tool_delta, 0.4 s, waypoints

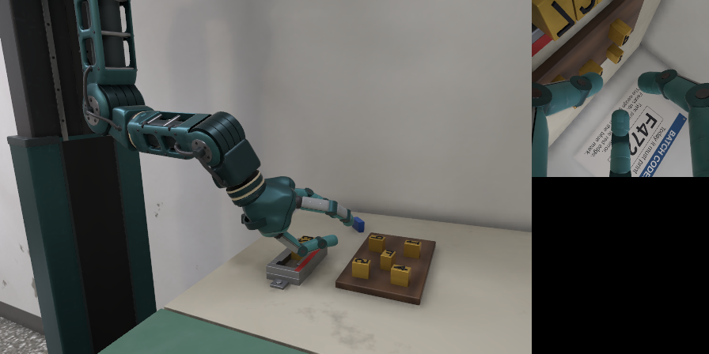R 107 223 612, 89 38 25, 36 -92 15, 37, tips 0 -27 153, 24 14 153, -23 13 153. Camera 1129, -1 22 98, 100 4 0

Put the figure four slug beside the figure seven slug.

R476509518499465566499t500501499i500500500m500500500
